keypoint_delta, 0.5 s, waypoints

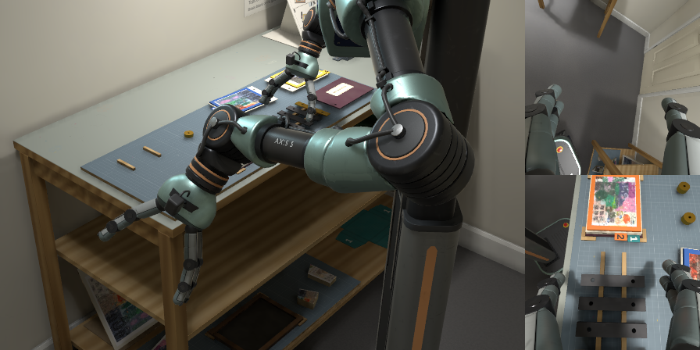R 75 941 1835, -35 84 -42, -80 -4 59, 126, tips 0 -73 145, 12 72 146, -12 72 146. L -165 725 908, -56 77 -29, -79 -40 47, 126, tips 0 75 145, 12 -74 147, -12 -74 147. Base. Camera 1008, 1 53 85, 100 -1 0

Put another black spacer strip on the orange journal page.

R499540499500500500499500500i500500500m500500500 L500500500 B500500500
